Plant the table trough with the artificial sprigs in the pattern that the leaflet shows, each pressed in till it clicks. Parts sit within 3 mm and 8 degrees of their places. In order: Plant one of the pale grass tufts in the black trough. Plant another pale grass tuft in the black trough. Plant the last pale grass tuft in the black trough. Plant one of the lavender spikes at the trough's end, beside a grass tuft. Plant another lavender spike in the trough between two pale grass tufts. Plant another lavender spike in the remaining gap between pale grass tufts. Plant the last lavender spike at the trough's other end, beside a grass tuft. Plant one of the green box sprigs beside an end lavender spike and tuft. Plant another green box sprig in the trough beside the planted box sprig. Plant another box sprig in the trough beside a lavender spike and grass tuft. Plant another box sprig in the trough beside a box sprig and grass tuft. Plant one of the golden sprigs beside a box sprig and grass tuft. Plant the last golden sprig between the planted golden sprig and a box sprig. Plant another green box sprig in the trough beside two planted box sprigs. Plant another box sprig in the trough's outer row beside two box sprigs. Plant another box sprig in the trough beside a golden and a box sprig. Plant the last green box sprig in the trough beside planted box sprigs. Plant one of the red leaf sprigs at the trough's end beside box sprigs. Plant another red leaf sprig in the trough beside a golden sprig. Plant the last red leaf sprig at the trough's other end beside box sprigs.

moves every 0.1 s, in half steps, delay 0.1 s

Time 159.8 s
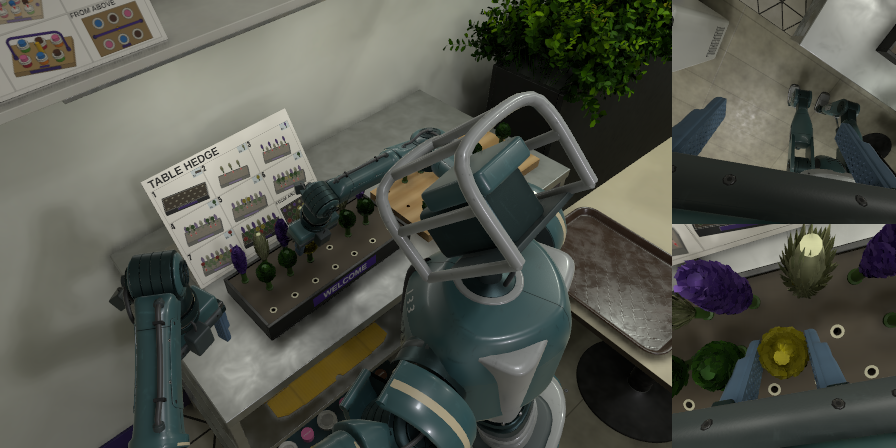C545 R470735468478594527577500563041e544689495 L438680355500600499554501584110e451654288

hold
hold
R502492500
R504474502
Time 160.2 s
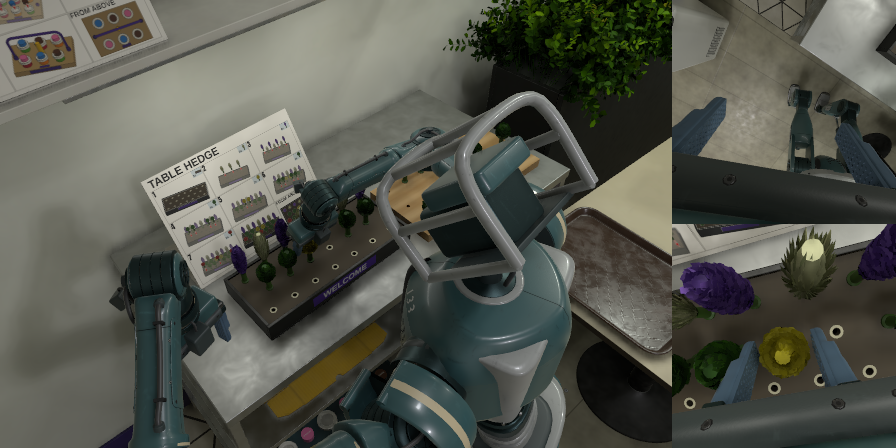C545 R470734468478594526577500564052e544688495 L438680355500600499554501584110e451654288

R512454508e514472510
R526440520500502500500
R548444534
R570464550
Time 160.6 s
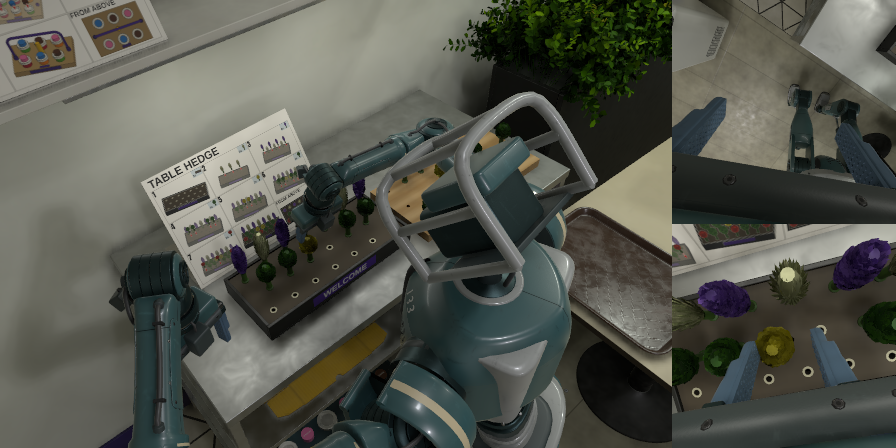C545 R474723471478594527577500564052e547683497 L438680355500600499554501584110e451654288

R584486562
R586498564
R588502564
R590502564
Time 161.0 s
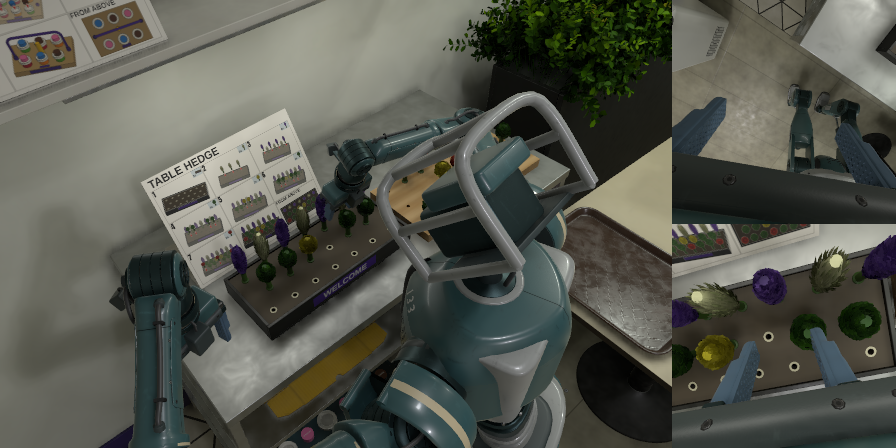C545 R495720485478594526577500563052e574682502 L438680355500600499554501584110e451654288

R590502564500502500500
R590504564
R590506564500502498500
R588508564
